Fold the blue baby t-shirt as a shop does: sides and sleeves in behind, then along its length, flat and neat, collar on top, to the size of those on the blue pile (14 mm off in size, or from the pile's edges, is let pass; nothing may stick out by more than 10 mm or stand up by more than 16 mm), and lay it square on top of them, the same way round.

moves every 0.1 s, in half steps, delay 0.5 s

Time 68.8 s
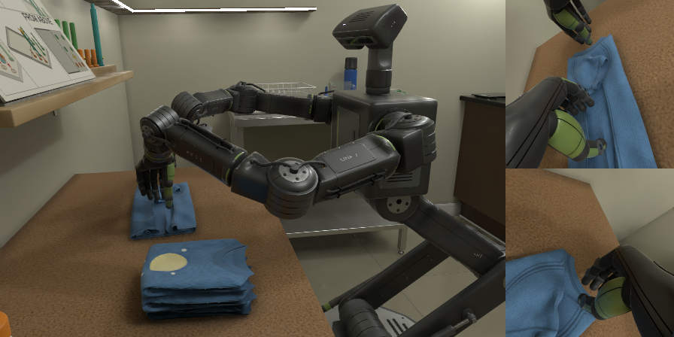C517 R433585522502600501429500570012t515533624i521561625m504560625r487561622l473564609e490539570 L443586472502600501540500408052t515487624i521420626m504420625r488419622l473417610e513561419

hold
hold
hold
R501502502498500501500 L503502501
R501508502 L502508499
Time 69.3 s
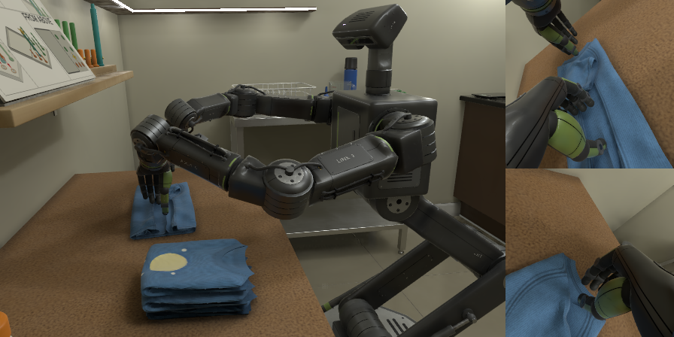C517 R431588522499600503438497578012t515533624i521561625m504560625r487561622l473564609e489541565 L443589473500600503524503403052t515487624i521420626m504420625r488419622l473417610e512562422

R501514502 L500512500
R499514503499500498500 L498512501
R499512503 L498512501498502501500
R501510502 L500510500
Le499494498
Lt500499500
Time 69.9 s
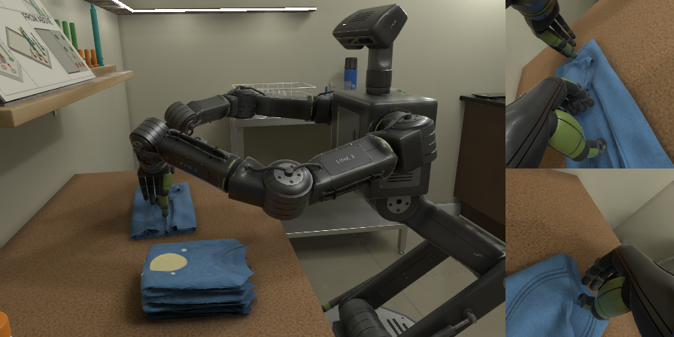C517 R431590522498600502438497579012t515533624i521561625m504560625r487561622l473564609e489542566 L443591473500600503523503403052t515487624i521420626m504420625r488419622l473417610e512563422

R500500500 Lr500501500
hold
L502502499499498498500
R500500500500498500500 L505502502499496498500
R500500500500494500500t500500501 L510500502500494500500
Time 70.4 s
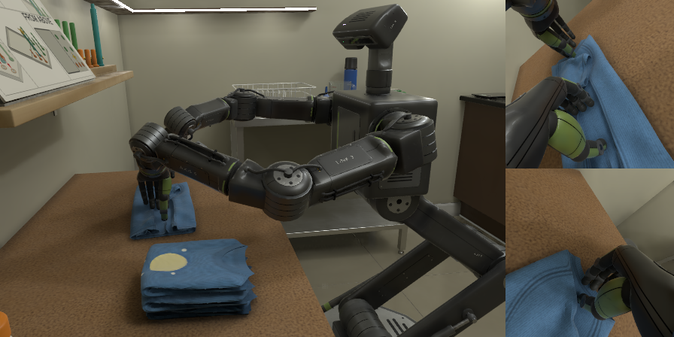C517 R430592522499600502438498579012t515533624i521561625m504560625r487561622l473564609e489543565 L442593473499600502522502403053t515487624i521420626m504420625r488419622l473417610e512563422

R500500500500492500500 L514500502500492500500t501499501
R498500501500490500500 L515500504502490499500
R498500501500490500500 L515500504502490499500
R497500499500490500500t501499500 L518500505500490500500
R497500499501488502500 L518500505500488500500t503500500
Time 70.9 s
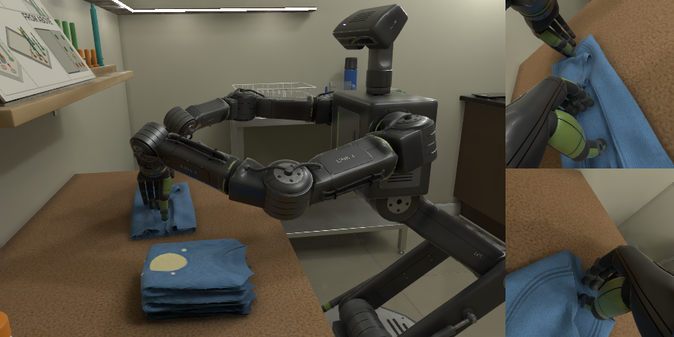C517 R430592522499600502437498577012t514533624i521561625m504560625r487561622l473564609e489543566 L443593473499600501525501403052t514487624i521420626m504420625r488419622l473417610e512563421

R497500499501488502500t502500500 L518500505500488500500t504500500
R499500498500488500500 L518500505502488499500
R499500498498488501500 L517500508502488499500t504501500
R499500498498490501500t503500500 L517500508500488500500
R498500496500490500500 L516500506500490500500
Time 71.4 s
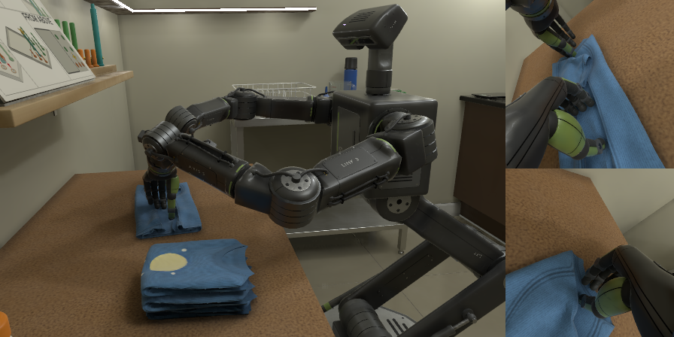C517 R429592522499600502429498571013t514533625i521561625m504560625r487561622l473564609e489543568 L447593474499600501534502406051t513486625i521420626m504420625r488419622l473417610e516565416

R498500496500490500500 L516500506500490500500
R499500498500490500500 L516500506500490500500
R499500498500492500500t502500500 L513500505500492500500
R499500498500492500500 L511500504502494499500
Lt502501500
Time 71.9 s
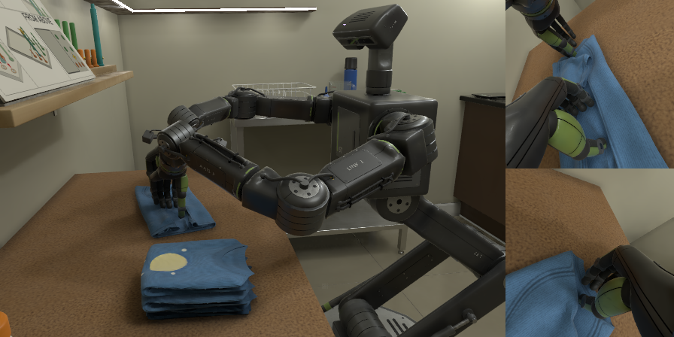C517 R428592521499600501422498563012t515533625i521561625m504560625r487561622l473564609e489543570 L451593475499600501544502410052t516487625i521420626m504420625r488419622l473417610e518567412

L504500503501498502500t502501499
Lt501501499
hold
Rt502499500
R500500500500498500500 L505498502500498500500
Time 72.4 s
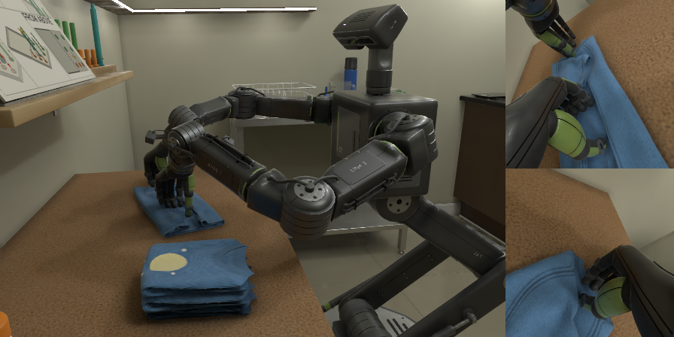C517 R428592520499600501418498557012t515533624i521561625m504560625r487561622l473564609e490543571 L454593476500600502550502413052t516487625i521420626m504420625r488419622l473417610e520567410

R499500498500494500500 L508498503500494500500
R501500497499492503500 L512500506500492500500t501499501
R501500497499492503500 L514500507500490500500
R500500496500490500500t501499500 L515498508500490500500
R499500494500488500500 L515500508500488500500
R499500494500488500500 L517500508500488500500
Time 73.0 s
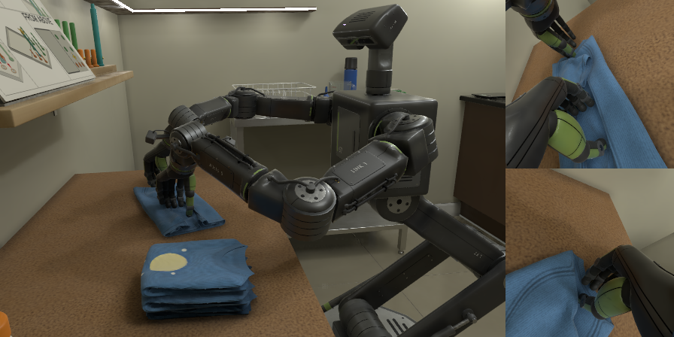C517 R427592520499600501417499556012t515533624i521561625m504560625r487561622l473564609e490543571 L454593476499600502551502414053t516487624i521420626m504420625r488419622l473417610e521568409

R499500494500488500500 L518500509502488499500
R499500494500488500500 L518500509503486501500
R499500494500486500500 L518500509501486502500
R499500494500486500500 L519500511500486500500
R501500493498486501500t501499501i499500500 L519500511500486500500
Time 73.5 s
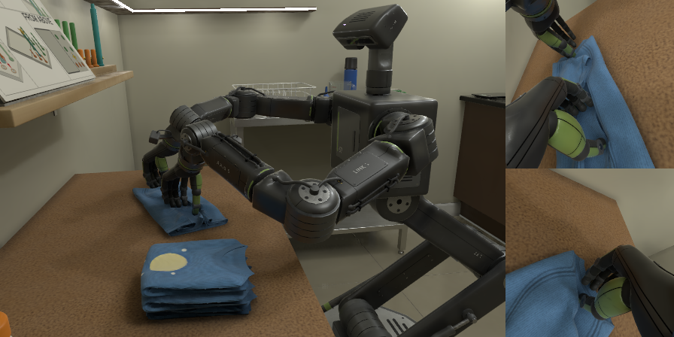C517 R427592519498600501412498548012t515533624i521561625m504560625r487561622l473564609e490543573 L458593478499600501559501420052t515486624i521420626m504420625r488419622l473417610e522568408

R501500493498486501500 L519500511500486500500t502501501
R501500493500486500500 L519500511500486500500
R502500490500486500500t501498501 L519500511502486499500e501496497
R502500490500486500500i501500500 L517500512502486499500t503501500
R502500490500486500500 L517500512500486500500
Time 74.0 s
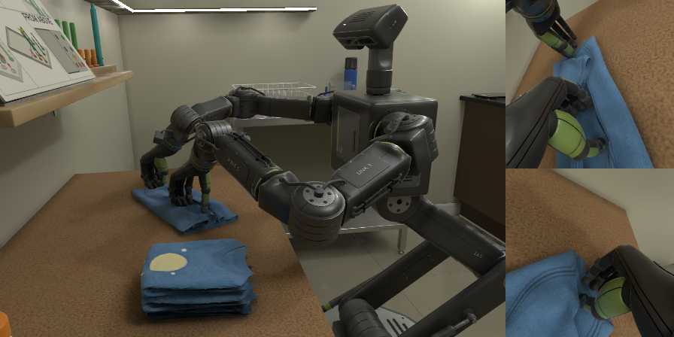C517 R426592517499600501407498537012t515533624i521561625m504560625r487561622l473564609e490543574 L462593481499600501569502428051t515486624i521420626m504420625r488419622l473417610e524569406

R502500490500486500500 L517500512500486500500
R502500490498486501500t502498500 L517500512500488500500
R503500492498486501500 L517500512500488500500
R503500492500486500500 L515500513501488502500t503502500
R503500492500488500500 L512500512501488502500t503502499
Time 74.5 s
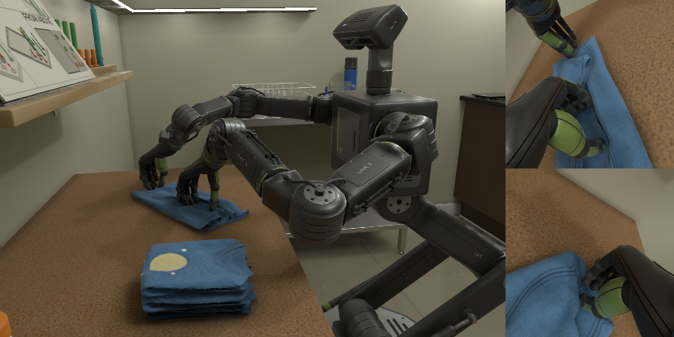C517 R426592515499600501403498524012t514533625i521561625m504560625r487561622l473564609e490543576 L466593483499600501578502438052t514486625i521420626m504420625r488419622l473417610e524568406

R503500492500490500500 L513500509500488500500
R503500492500490500500 L514500511500490500500
R503500492500490500500 L511500510500490500500t502501500
R504500494500492500500 L509500509500492500500
R503500496500494500500 L507498506500494500500
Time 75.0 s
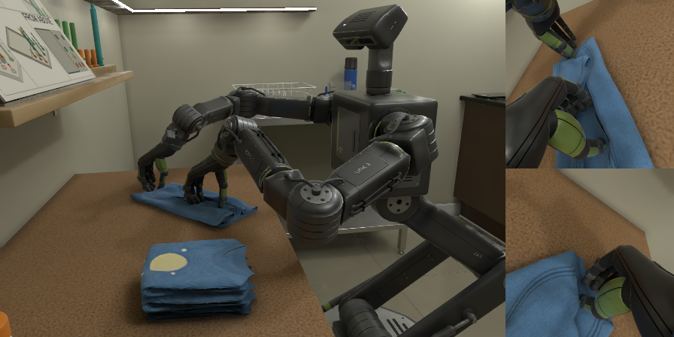C517 R426592513498600500401498511013t515533624i521561625m504560625r487561622l473564609e490543577 L470593486498600501585502447052t515487625i521420626m504420625r488420622l473417610e523568407

Rt502499501 Lt501500501
hold
Lt500500501
Rt502499500
L500498500
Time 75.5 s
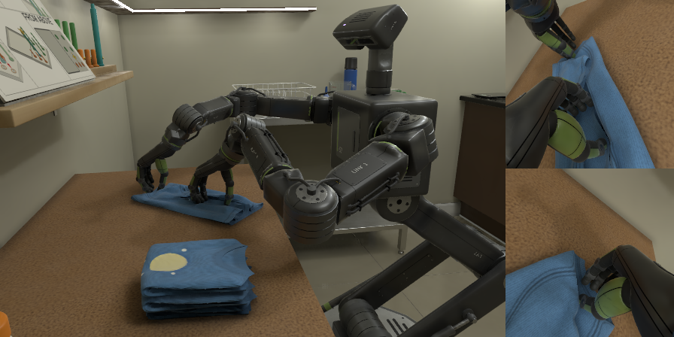C517 R427592511499600500400499503013t515533624i521561625m504560625r487561622l473564609e490543577 L473593488498600501589502455053t516487624i521420626m504420625r488420622l473417610e521569409

L503492501t499500500
L503484501
Rt502500500 L505478502
L508478503
L512478503
R502500499 L517480503
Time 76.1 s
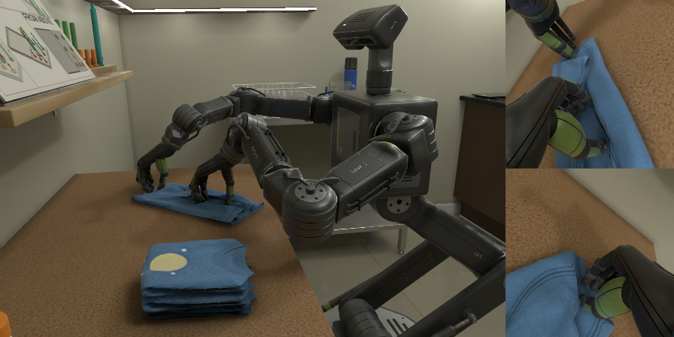C517 R427592511499600500400499502013t515533624i521561625m504560625r487561622l473564609e490544577 L473593488499600501590501456052t516487625i521420626m504420625r488420622l473417610e521568409

L520482504
L522484505
L525488506
L528492507
L528498507
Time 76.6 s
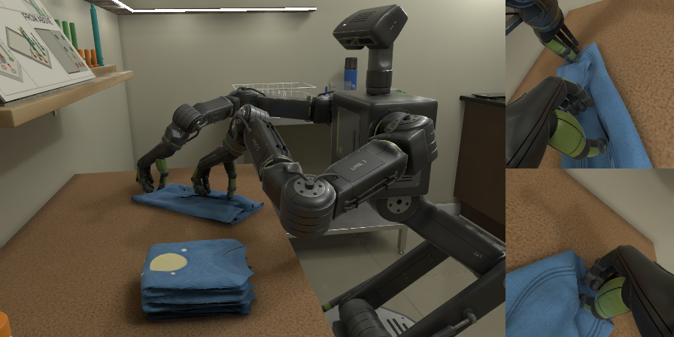C517 R427592511499600500400499502013t515533624i521561625m504560625r487561622l473564609e490544577 L475588489498600501590502456052t515487625i521420626m504420625r488420622l473417610e520566409

L528502507
L526506508
Rt501500501 L522510505
L520514504
L517516503
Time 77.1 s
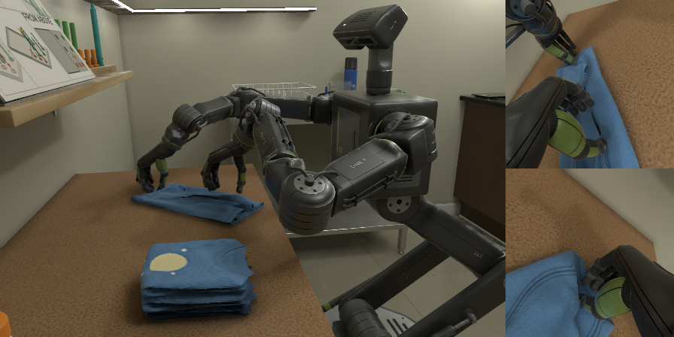C517 R427592511499600500400499502013t515533624i521561625m504560625r487561622l473564609e490544577 L482585491498600501590502456052t515487625i521420626m504420625r488420622l473417610e520565410

L512518503
L508518503e506506493
L505518502
Rt501499500 L504514503
R503502496499498503500 L506508508500498500500
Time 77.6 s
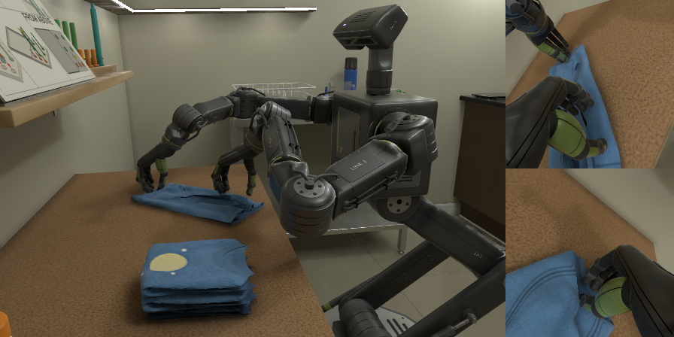C517 R427592511499600500400499502012t515533625i521561625m504560625r487561622l473564609e490543577 L488589492498600500590502456052t515487625i521420626m504420625r488420622l473417610e520567410

R503502496499494503500t502499499 L509502514502494499500
R503500496500494500500 L510500515500494500500
R502500495500494500500 L507500514500494500500
R504500494500494500500 L507498514500494500500m500500501
R504500494500494500500t501499501 L509498514500494500500
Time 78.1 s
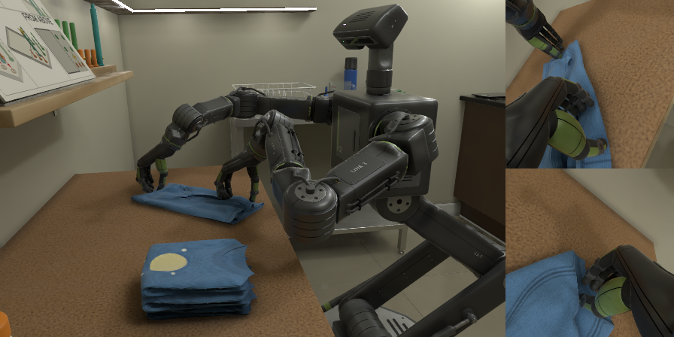C517 R427592510498600500400498501012t514533625i521561625m504560625r487561622l473564609e490544577 L489593493498600501590502457052t515487625i521420626m504420625r488420622l473417610e521569410

R504500494500494500500t500502499i499498499r500494500l500494500 L510498515500494500500
R504500494500494500500t501507499i499495499m500499500 L508498516500494500500
R504500494500494500500t501508498i500495499m500498500l500495500 L507500514500494500500
R503498496500494500500t501507498i500496499 L507500514500494500500
R503498496500492500500t500503499r500498500l500498500 L507498514500494500500
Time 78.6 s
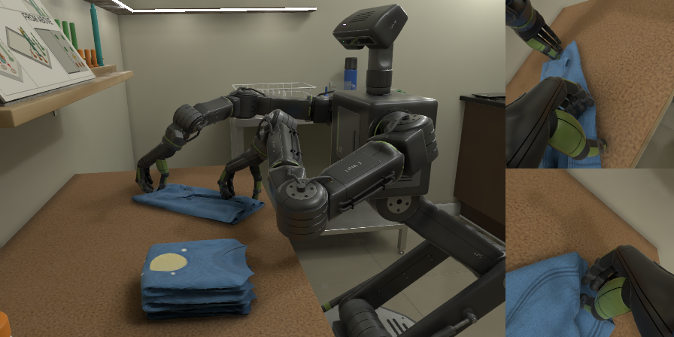C517 R427592509498600500400498495012t515533624i521561625m504560625r487561622l473564609e490544578 L491593497498600501593502462052t515487625i521420626m504419625r488420622l473417610e518569414

R503498496t500499501 L507498514500494500500m501500500
R503498496498498501500t500496501i500501500
Rt500496501i500502501l500499500
Rt500497501
R503498501t500497501
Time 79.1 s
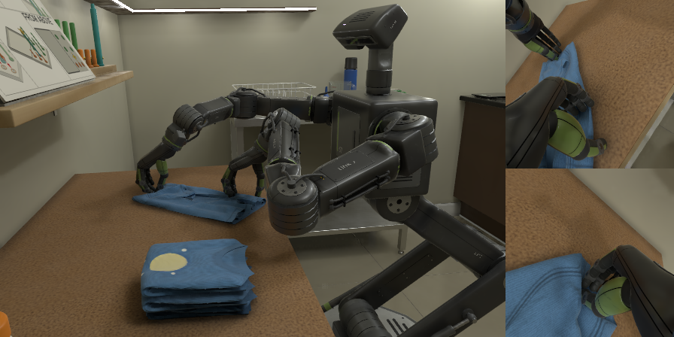C517 R427593508499600500401499489000t516541622i521555624m504558625r487555622l473557609e490544578 L492593501498600501595502468052t515487625i521420626m504420626r488420622l473417610e515569420

hold
hold
R501488502 L503490501t500495500i500505500m500506500r500505500l500504500
R501476502t500495501i500504501m500503501r500504500l499504500 L503478501l500509500
R502466499t500491501i500510501m500509501r500508500l500507500 L503470501t500495500i500505500r500505500
R502462499t500488500i500513500m500512500r500512500l500514500 L502466499t500495500i500506500m500505500r500505500l500503500
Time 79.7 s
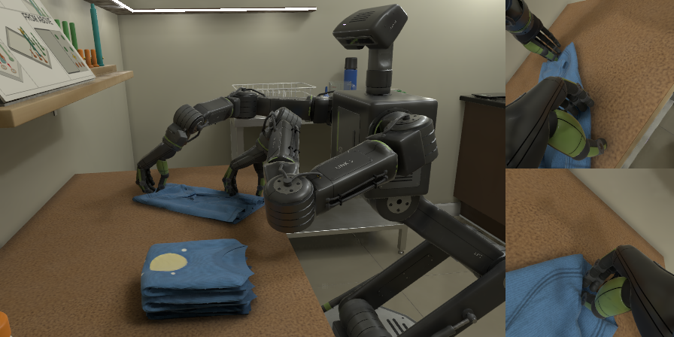C517 R428593507498600499401498488006t515537623i521557625m504558625r487554622l472555609e490544578 L493593502498600501595502469052t515487625i521420626m504420626r488420622l473417610e514569421

R502460499t500490500r501509499l500511500 L502464499t500495500l500501500
R502460499r500509500l501509500 L503466501t500495499m500502499r500506500l500504500e493462499
R502466499t500498500r500507500l500506500 L503470501t501486497i500507499m500504499r500501500l500501500e495456494
R503472501 L502474499t500499500i500500499m499500500e497466495
R501482502 L500484500i500498500e499482498
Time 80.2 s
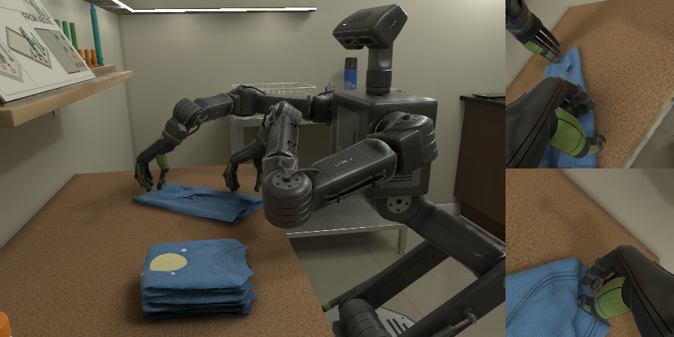C517 R428587507498600499401498488023t515528624i521566626m504566625r487561622l472563609e491541578 L493588502498600500595502469040t515481625i521426626m504426626r488426622l472426610e513566422

Lt499506501
hold
R502500499
hold
hold
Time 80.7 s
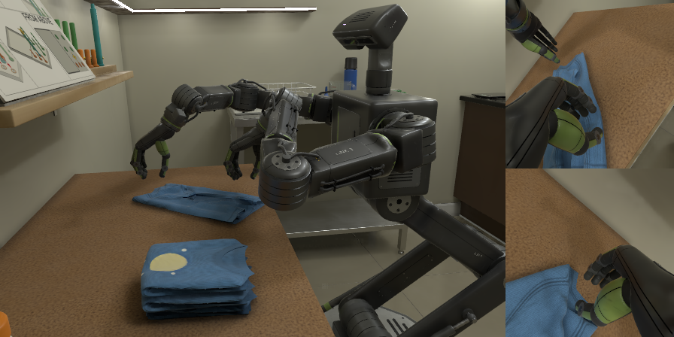C517 R428579508498600499401498488033t515523624i521571625m504571625r488572622l472574609e491537578 L493581502498600500595502469030t516475624i521430625m504429625r488429622l472427610e511558422

B497500500
B487501500
L504498500500500500500 B473503500
R511492499501500502500 L512494501 B459505500
R511490499 B449506500
B443506500
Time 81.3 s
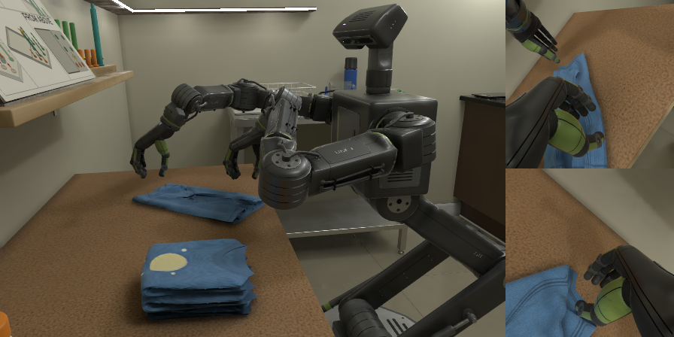C517 R427579508498600499401498488033t515523624i521571625m504571625r488572622l472574609e491537578 L493581502498600501595502469033t515477624i521429625m504429625r488429622l472427610e512558422

B442506500
B444506500
B449506500
B457505500
B468504500
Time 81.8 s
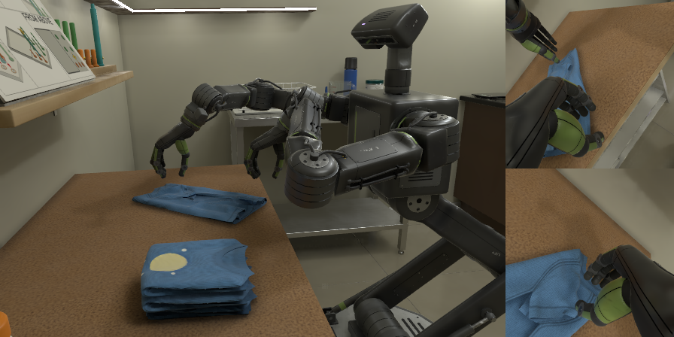C517 R444579508498600500401498488033t515523624i521571625m504571625r488572622l472574609e508537578 L510581502498600500595502469033t515477624i521429625m504429625r488429622l472427610e528557422

B482502500
hold
hold
hold
hold
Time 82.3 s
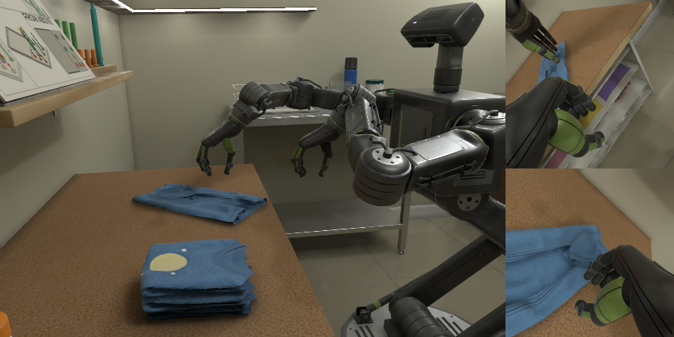C517 R476578508498600500401498488033t515523624i521571625m504571625r488572622l472574609e541537578 L542581502498600501595502469033t515477624i521429625m504429625r488429622l472427610e561558422

hold
hold
hold
hold
hold
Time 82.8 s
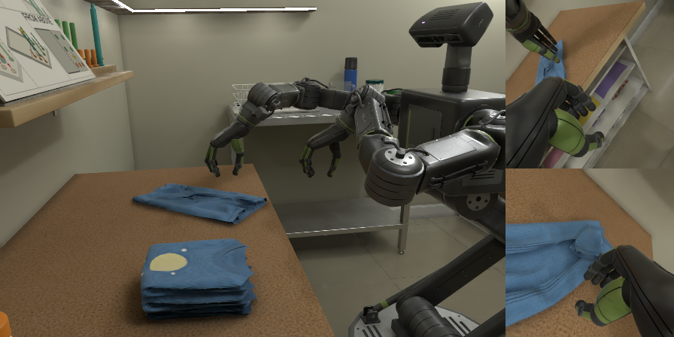C517 R477580508499600500401499488033t515523624i521571625m504571625r488572622l472574609e542537578 L543581503499600501595502470033t515477624i521429625m504429625r488429622l472427610e562558423

hold
R506498493500494500500t500490500i500510500m500510500r500510500l500510500
R507498486501488497500t500484500i500516500m500516500r500513500l501513500
R508500479501486497500r500513500l501510500
R509502476501484497500
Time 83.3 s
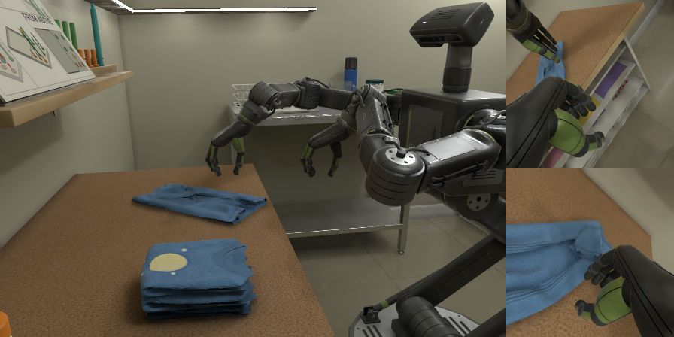C517 R478579508498600500401498488033t515523624i521571625m504571625r488572622l472574609e542537578 L544581503498600501595502469033t515477624i521429625m504429625r488429622l472427610e562558423

R509504478501480497500l500503500
R509506478503478496500
R507508477503478496500
R507508477501478497500
R508510480500478496500
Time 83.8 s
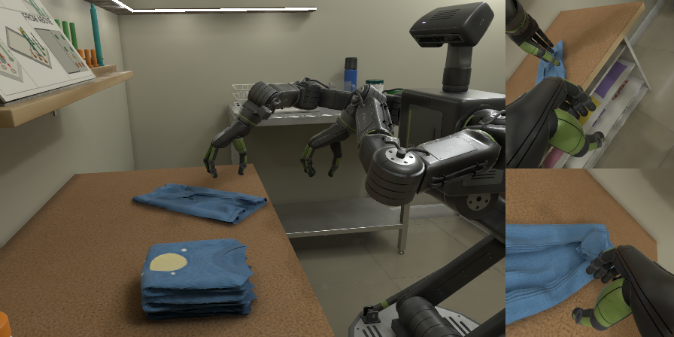C517 R479579505500600500402500479062t515508624i521586625m504586625r488585622l473586610e541538576 L544581503498600501595502469033t515477624i521429625m504429625r488429622l472427610e562558423

R509512482502476495500
R506514484503476496500
R505516487501476497500
R505518491500478496500
R504518494500480496500
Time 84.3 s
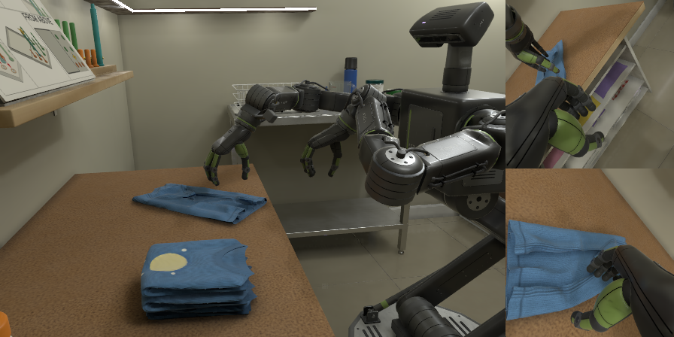C517 R481582499503600503409504459065t515507624i521586625m504587625r488587622l472589609e541540573 L544581503498600501595502469033t515477624i521429625m504429625r488429622l472427610e562558423

R504516494501480497500
R505516496501482497500
R503514496501484497500
R500512500502488499500
hold
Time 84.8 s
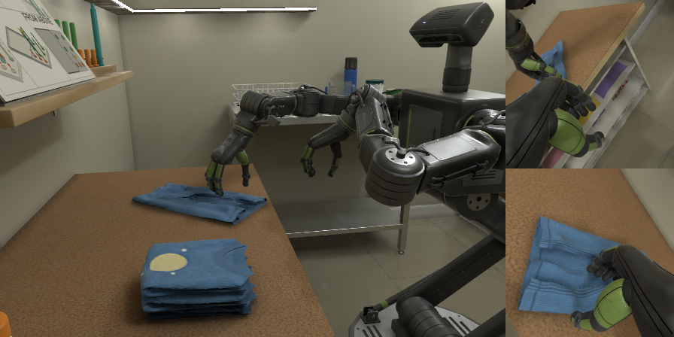C517 R482587495507600505420508440065t515507624i521586625m504587625r488587622l472589609e540544570 L544581503498600501595502469033t515477624i521429625m504429625r488429622l472427610e562558423

R503500501500498500500
hold
hold
Rt501510501m501500501
Rt502522501
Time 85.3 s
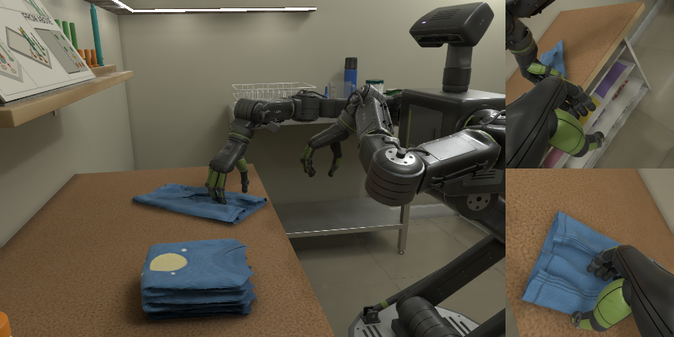C517 R483591494508599508430511429065t515507624i521586625m504586625r488587622l472589609e540547569 L544581503498600501595502469033t515477624i521429625m504429625r488429622l472427610e562558423

Rt501519502
Rt502519500
Rt502515499
hold
hold
hold
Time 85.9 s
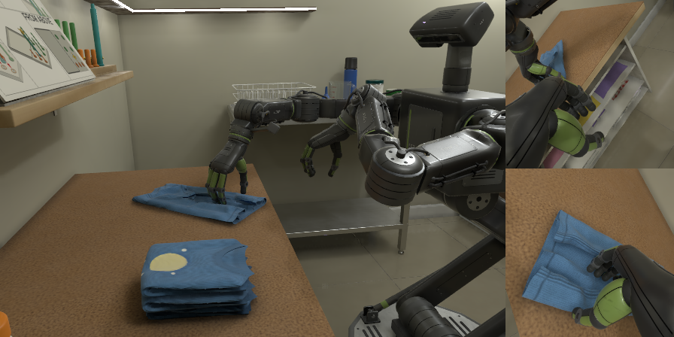C517 R483591494507599508430511429051t516521625i521587625m504586625r488587622l472589609e540547569 L544581503498600501595502469033t515477624i521429625m504429625r488429622l472427610e562558423

hold
Rt502514494
hold
hold
hold
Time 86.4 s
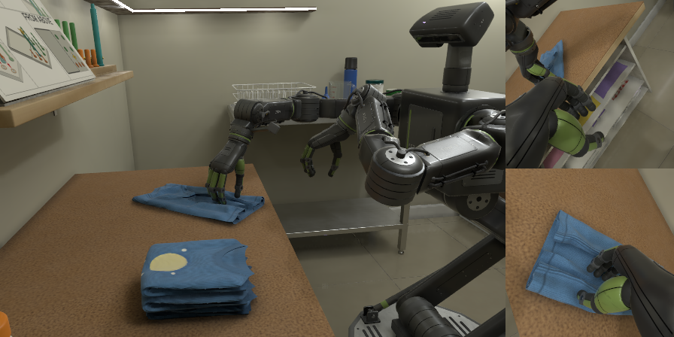C517 R483591494507599508430511429033t519538625i521587625m504586625r488587622l472589609e540547569 L544581503498600501595502469033t515477624i521429625m504429625r488429622l472427610e562558423

Rt500501500
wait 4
R502496499500504500500t495469505i500486500m500484499r500487500l500489500 L501496488500502500500t500502500i500498500m500498500r500498500l500498500
R503490501498508501500m500481499 L502494477500504500500
R504484500498510501500m500482498 L501494469502506499500t500502500
R504482500498510501500m500497500l500496499 L500494467503508501500
R504482498498512501500t499497500m500504501 L494494465503508501500
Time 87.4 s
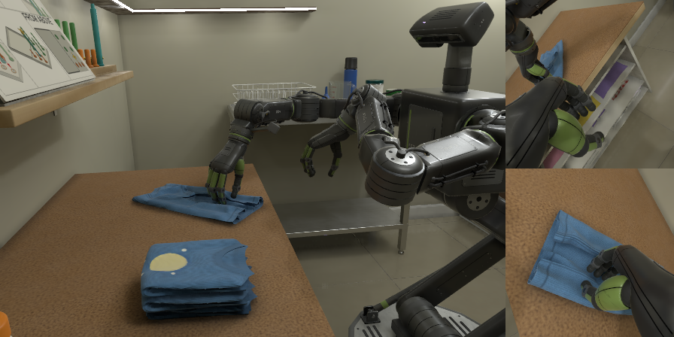C517 R483591494507599508430511429020t520552619i521587625m504586625r488587622l472589609e540547569 L544581503498600501595502469033t515477624i521429625m504429625r488429622l472427610e562558423

R504482498496514502500 L489494463502508499500
R506482499497514504500 L483494459502508499500
R506482499497514504500 L478494459500508500500
R507482497496514502500m500501500 L474494459500510500500
R510484498496516502500 L469494457502510499500
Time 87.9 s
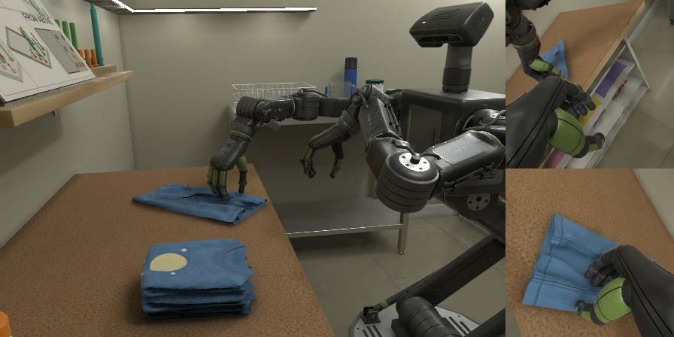C517 R483589494507600506426510434033t516522624i521573625m504567624r488574622l473577609e540545570 L543580496498600502594502465037t515479624i521427625m503427625r488427622l472425610e566559415

R512484497497516504500 L462496458503510501500
R512486497497518504500 L456496459503510501500
R511488495496518502500 L453496461502510499500
R511488495496518502500 L449498462502512499500
R514490496496518502500 L443500465502512499500
